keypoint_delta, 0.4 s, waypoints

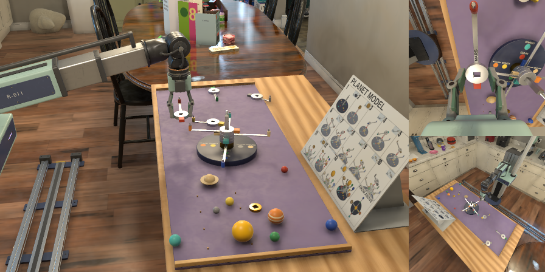R -89 683 1461, 1 100 0, 100 -1 10, 47. Camera 819, -1 47 88, 100 2 0

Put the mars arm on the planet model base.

R616445471508500511491500491
